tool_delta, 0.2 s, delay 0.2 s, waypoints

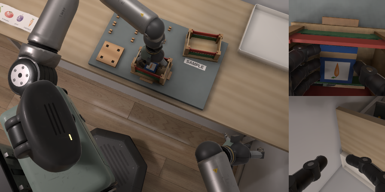R 364 1000 112, 76 62 20, -64 68 35, 27, tips 0 -23 145, 23 102 129, 0 21 146, -23 102 129. L 29 1157 490, -1 100 0, 92 1 -39, 46, tips 0 33 144, 23 -31 147, 0 -31 147, -23 -30 147. Base. Camera 1235, 0 96 29, 100 0 0

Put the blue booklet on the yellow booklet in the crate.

R500500500499501501499t500500500i500500500m500500500r500500500 L500500505500500500509t500505500i500495500m500495500r500495500 B500499500
